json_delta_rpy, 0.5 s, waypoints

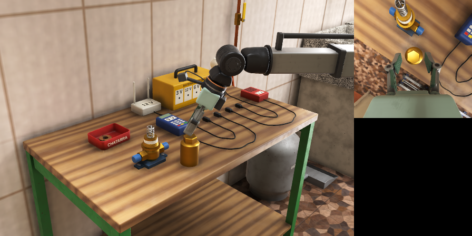R 629 681 122, 33 29 -90, 56 -82 -6, 56. Camera -34 1407 602, 64 -64 -42, -70 -71 2

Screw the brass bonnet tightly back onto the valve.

{"arm": {"position": {"x": -0.6, "y": 1.1, "z": -27.4}, "rotation": {"roll": -17.4, "pitch": 18.8, "yaw": -5.6}}}
